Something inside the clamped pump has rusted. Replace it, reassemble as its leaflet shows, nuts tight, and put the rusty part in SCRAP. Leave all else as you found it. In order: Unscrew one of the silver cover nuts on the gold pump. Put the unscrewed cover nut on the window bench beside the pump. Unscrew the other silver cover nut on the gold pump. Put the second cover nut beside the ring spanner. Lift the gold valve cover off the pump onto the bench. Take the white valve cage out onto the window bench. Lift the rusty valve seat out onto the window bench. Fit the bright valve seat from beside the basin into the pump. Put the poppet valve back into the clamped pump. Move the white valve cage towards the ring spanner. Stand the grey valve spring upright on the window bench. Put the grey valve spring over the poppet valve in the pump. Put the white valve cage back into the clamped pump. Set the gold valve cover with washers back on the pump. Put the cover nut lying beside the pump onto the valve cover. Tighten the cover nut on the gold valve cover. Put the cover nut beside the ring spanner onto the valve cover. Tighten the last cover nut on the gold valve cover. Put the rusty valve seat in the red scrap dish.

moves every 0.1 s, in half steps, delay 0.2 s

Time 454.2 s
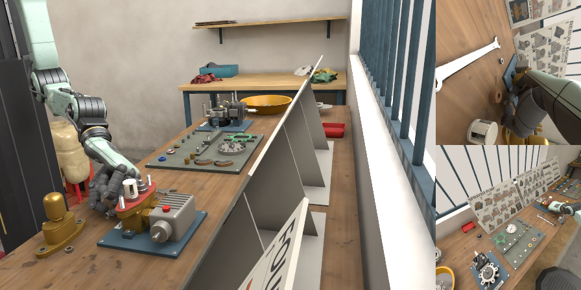C518 R441590408478578441593498462000t522542628i525569631m508553576r487550568e372537518

R495492504528500488500m500499504r500499503
R495494504529500487500r500499503
R496494506532500488500t501503499i501497499
R496496506532500488500t501504499m500501499r500501500
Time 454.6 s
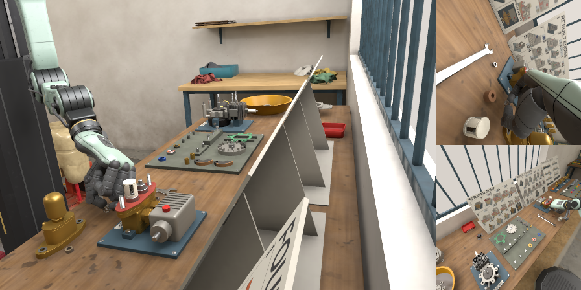C518 R440589410485589457593497462000t522542628i524569631m508553580r487550570e373536515

R496496506531500487500i501496498m500501498r500501498
R494500507531502487500m500501498
R494500502531502487500t500503499i500497499m500500499
R494504502532500488500i500498499
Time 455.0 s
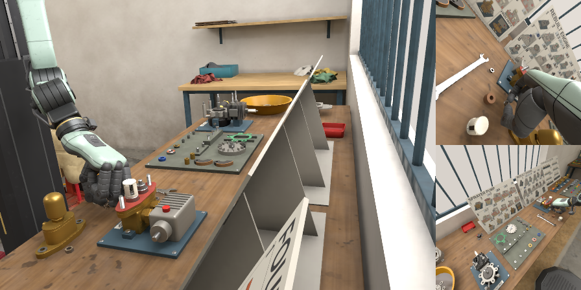C518 R439588413495598480592497461000t523542629i525569631m508554578r487551569e375535509

R494504502532500488500t500502499m500499501r500499501
R495506504531500487500m500499502r500499502
R495506504531500487500m500500502
R495506504531500487500m500500502
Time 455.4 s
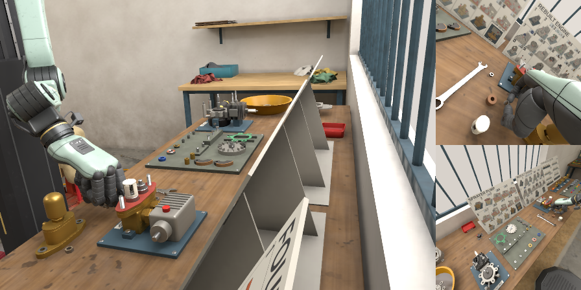C518 R439589415505600504592497461000t522542629i524569631m508553579r487550570e376534500

R495506504531500487500r500500501
R494506502528500488500
R496504502524500490500m500500501r500500501
R497504503517500493500t501502499
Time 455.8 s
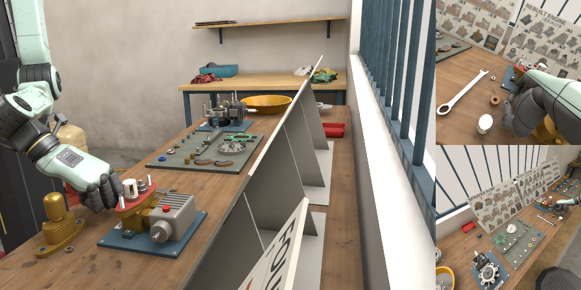C518 R438591416514595526592497460000t522542629i524569631m508553581r487550572e377531491

hold
R500500500
hold
Rt499502499i500498499
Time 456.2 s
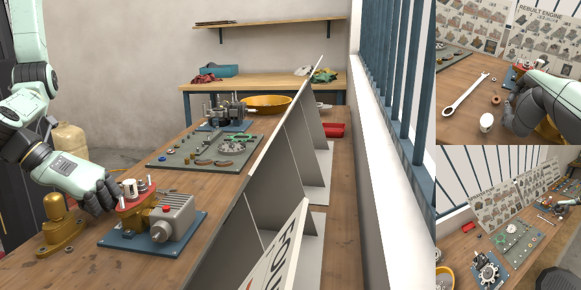C518 R438591417518593533592497460000t523544628i525568630m508553581r487550572e377530488

Rt499500501i500500501m500500508r500498508
Rt499503501i500497501
Rt500504501i500496501
Rt500499500i500501500
